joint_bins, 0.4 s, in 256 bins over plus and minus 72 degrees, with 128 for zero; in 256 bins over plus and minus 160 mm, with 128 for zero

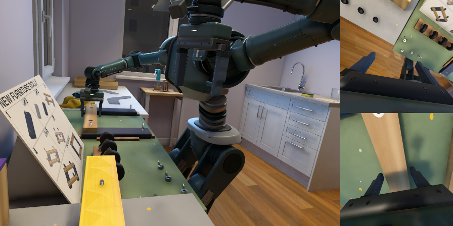R joints 71 65 -90 102 -101 75 -52, 432 -341 46, 1 1 -100, 100 0 1, 72. L joints 52 123 -32 131 -59 94 -145, 221 412 320, 0 0 -100, 28 -96 0, 110. Torso joints 387. Base. Camera 428 864 370, -32 -92 -23, -95 30 11

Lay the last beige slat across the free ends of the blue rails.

133 129 132 130 132 136 128 168 128 128 128 128 128 128 128 255 128 128 128 128
